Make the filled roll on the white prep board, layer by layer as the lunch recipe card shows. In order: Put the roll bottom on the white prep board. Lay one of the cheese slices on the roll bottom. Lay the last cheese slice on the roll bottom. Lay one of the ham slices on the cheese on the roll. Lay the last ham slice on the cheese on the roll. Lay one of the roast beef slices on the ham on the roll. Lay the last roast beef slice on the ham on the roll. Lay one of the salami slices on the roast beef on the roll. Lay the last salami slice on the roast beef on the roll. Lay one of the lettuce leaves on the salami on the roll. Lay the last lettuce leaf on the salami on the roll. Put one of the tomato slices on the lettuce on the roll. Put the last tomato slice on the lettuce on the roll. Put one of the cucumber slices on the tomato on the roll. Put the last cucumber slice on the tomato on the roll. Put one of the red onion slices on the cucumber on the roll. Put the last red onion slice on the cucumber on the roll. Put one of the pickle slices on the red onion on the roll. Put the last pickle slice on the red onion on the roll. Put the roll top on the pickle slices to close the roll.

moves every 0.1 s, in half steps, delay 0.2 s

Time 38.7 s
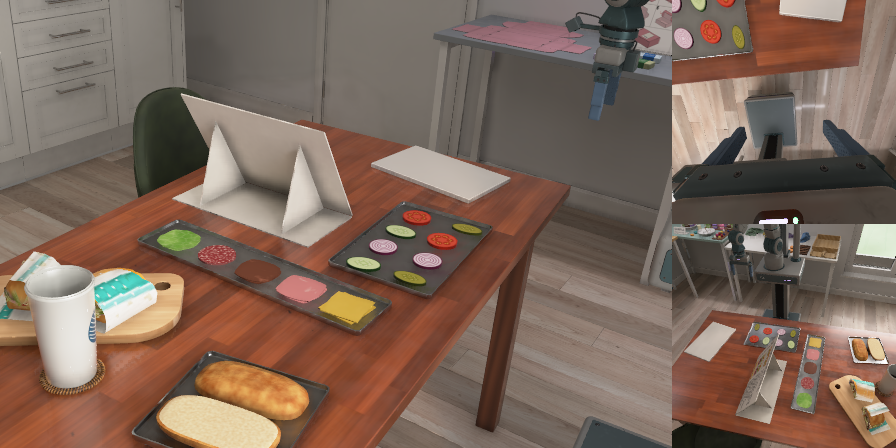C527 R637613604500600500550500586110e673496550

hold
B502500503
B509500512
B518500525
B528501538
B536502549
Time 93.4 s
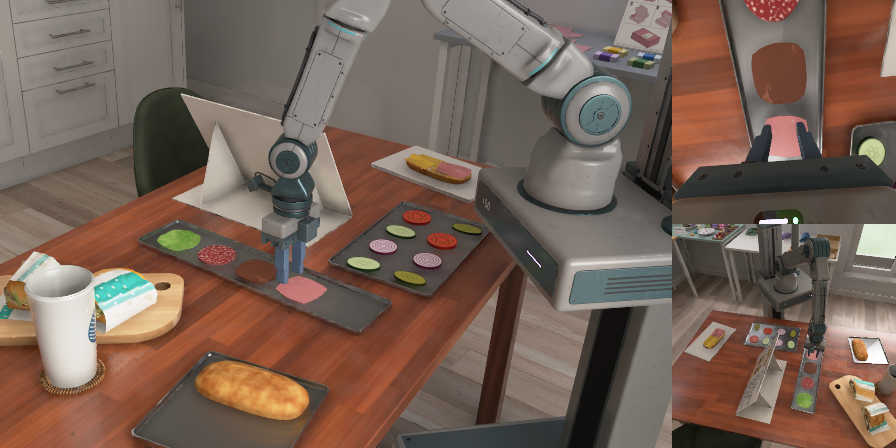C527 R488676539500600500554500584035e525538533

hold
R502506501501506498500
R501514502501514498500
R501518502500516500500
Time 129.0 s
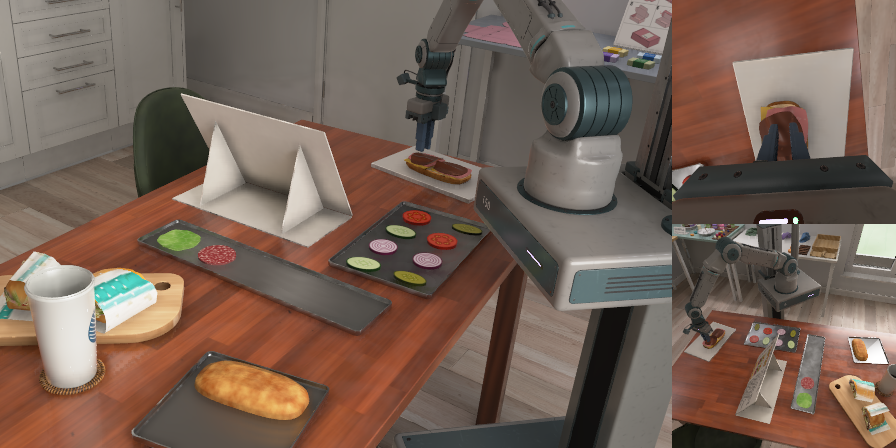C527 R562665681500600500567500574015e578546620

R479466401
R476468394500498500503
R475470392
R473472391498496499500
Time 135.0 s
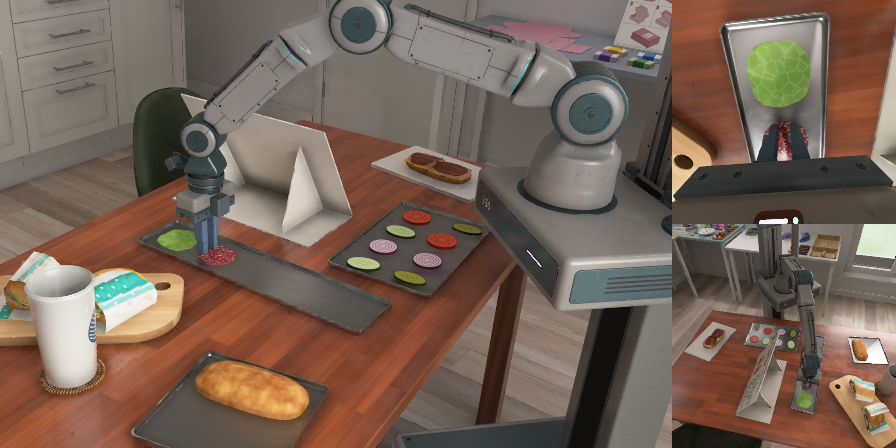C527 R447679566500600501554499584015e513565554

hold
R500502500500500500497
hold
hold
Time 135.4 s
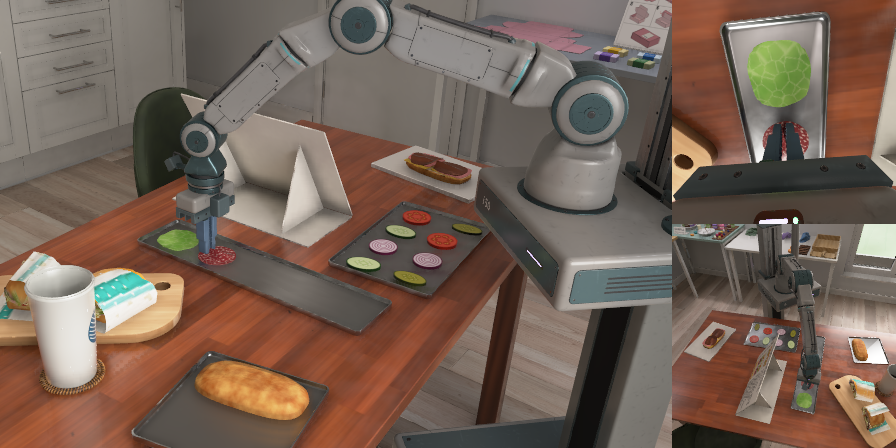C527 R447679566500600501554499584005e513564553

hold
hold
R500502500500500500505
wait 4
R500484500
R502462499
R514434493
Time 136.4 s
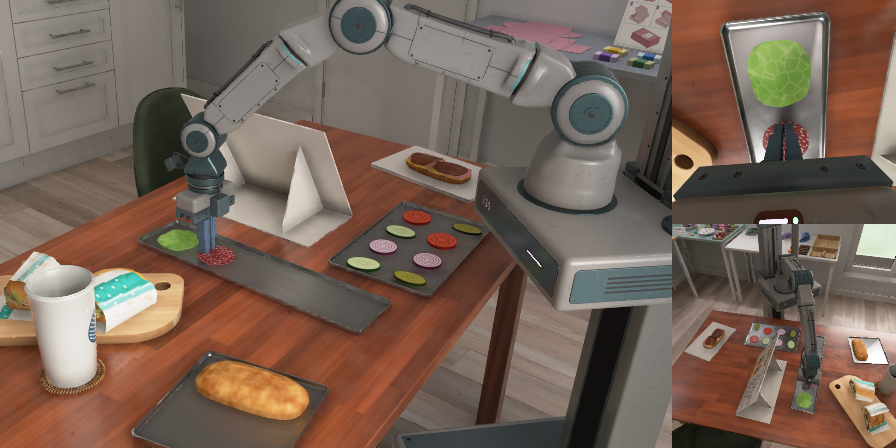C527 R447679566500600501554499584003e513564553

R532418488
R553416481
R571426475
R583432475
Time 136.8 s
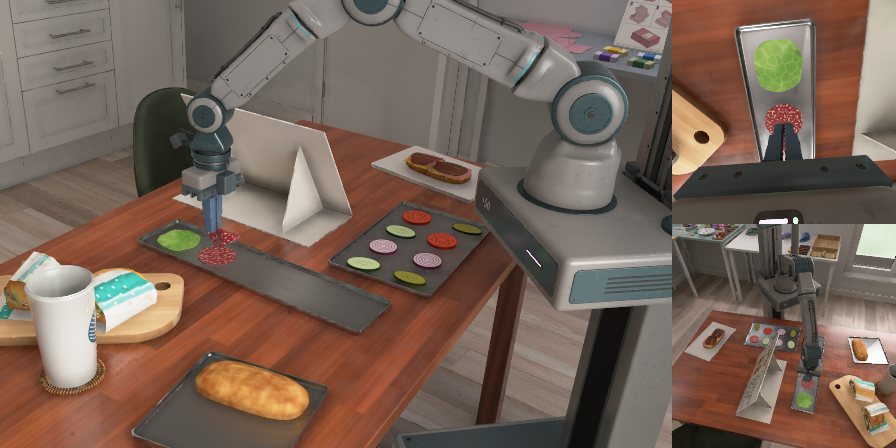C527 R452665564499600501554500584003e517553552

R587436477
R589438484
R592442489
R596446497
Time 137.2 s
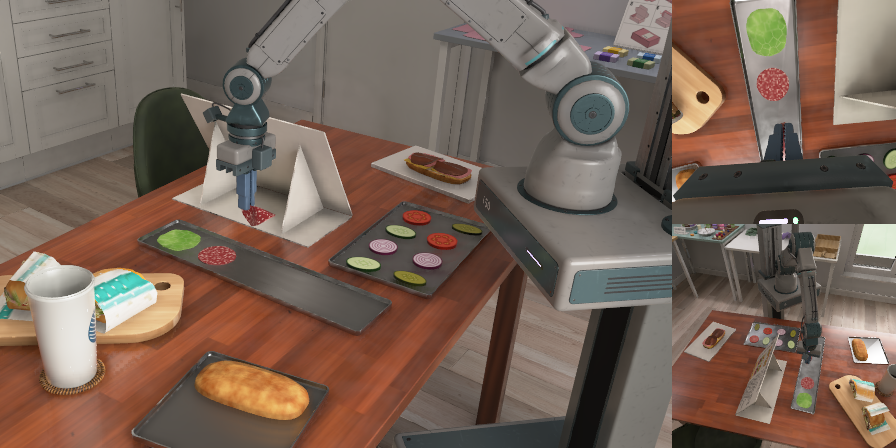C527 R469651559499600501554500584003e529532549

R598450505
R602458515
R602468523
R600482535
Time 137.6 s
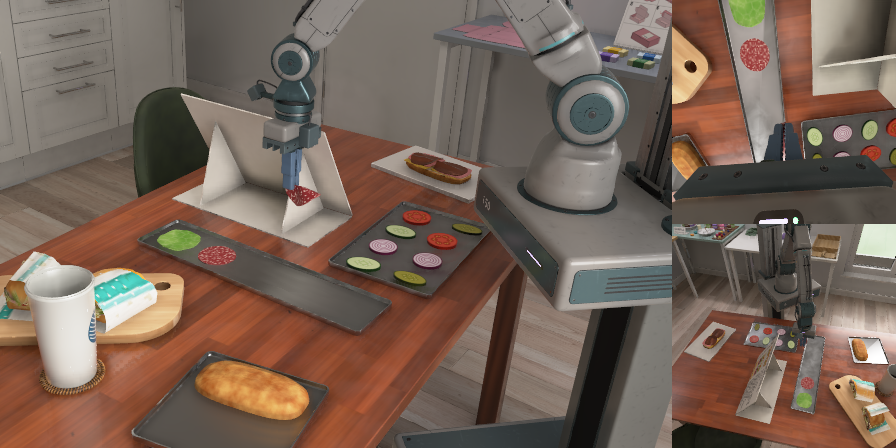C527 R489639559499600501554500584003e544516548

R598492545
R595500554
R592506560
R586510566
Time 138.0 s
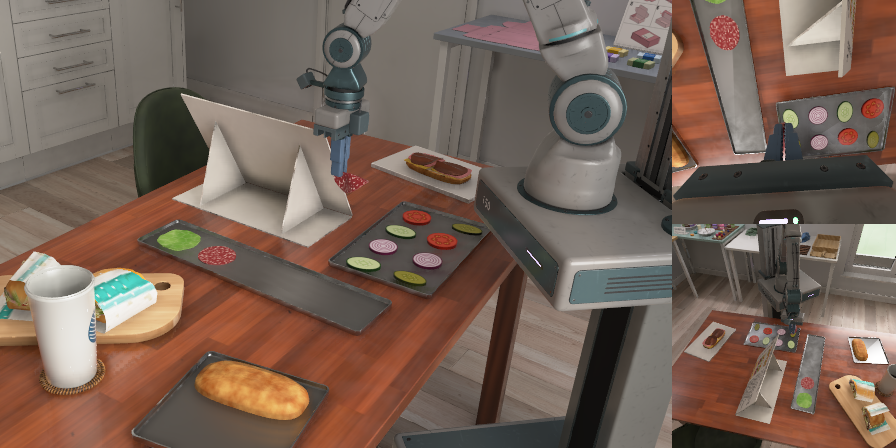C527 R511636566500600500554500584003e558507550

R580512573
R574514580
R571516583
R566518586
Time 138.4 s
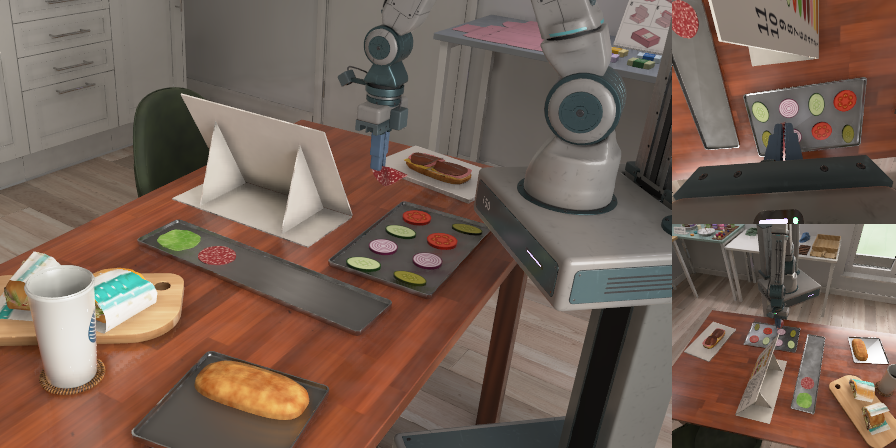C527 R529638581500600500554500584003e566504557

R564518587
R559518590
R556518593
R552520594
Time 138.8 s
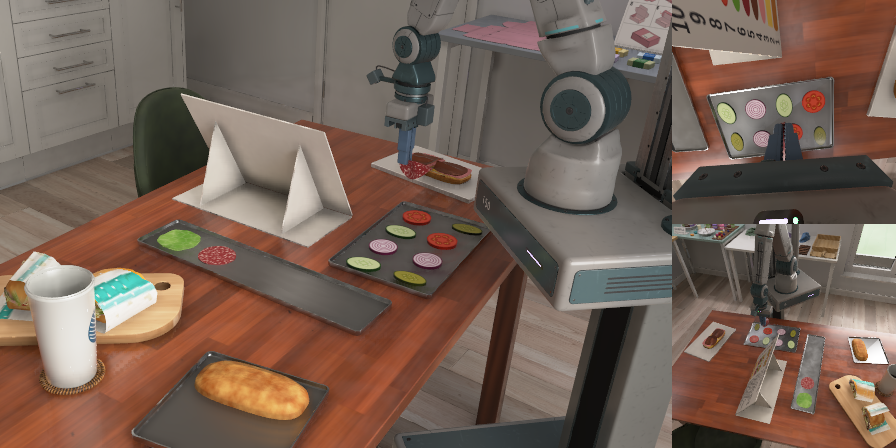C527 R543642599500600500554500584003e570505568

R549520596
R547520597
R545520597
R542520598
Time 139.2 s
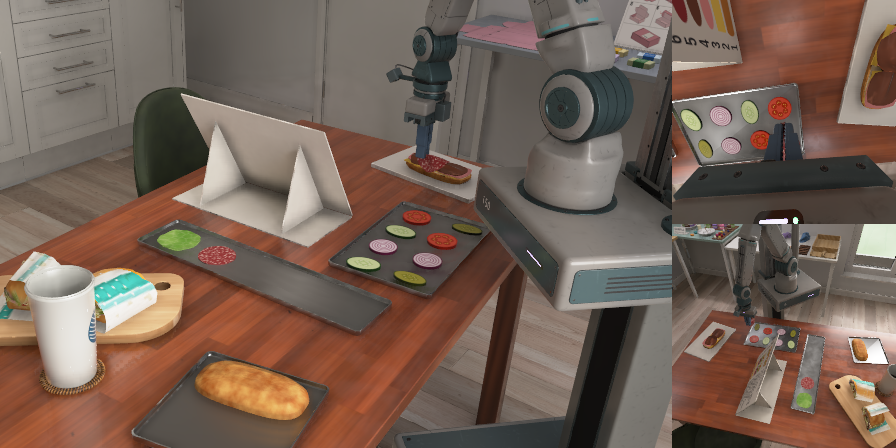C527 R554646619500600500554500584003e574510582

R540520600
R539522601
R537522601
R533522600
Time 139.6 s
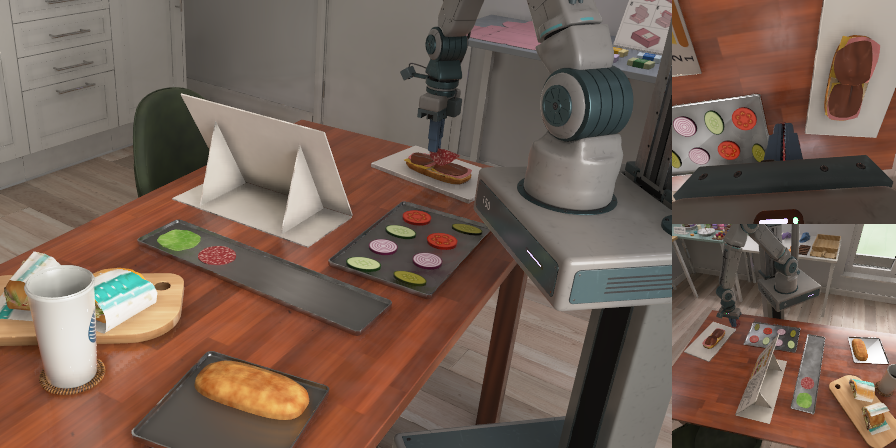C527 R563651640500600500554500584003e579517595

R532522599
R530532591e526554557
R523542576e523558554
R514546547e510548540
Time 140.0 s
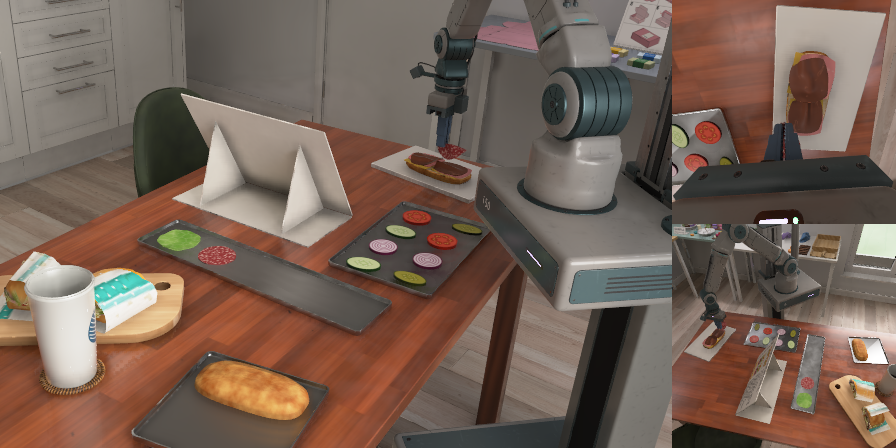C527 R571656662501600500554500584003e583527608

R504540518501500502540e500532525
R499524502502500501540e497514510
R501508498502500501538e498504501
hold
